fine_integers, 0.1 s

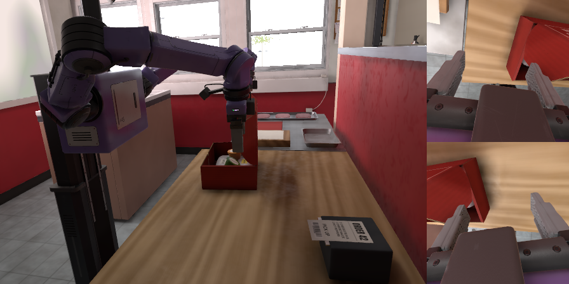R 532 -177 1031, 0 22 -98, 1 -98 -22, 94. L 527 309 1031, 0 -21 -98, 1 -98 21, 94. Base. Camera 603 -975 1264, -17 94 -29, 99 16 -6
53156,-17698,103143,-29236,-151,14,9400,52745,30894,103101,29295,123,-6,9399,0,0,0

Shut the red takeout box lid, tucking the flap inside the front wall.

56504,-15773,102948,-29309,379,38,9400,56153,28993,102907,29284,659,44,9399,-2,0,1
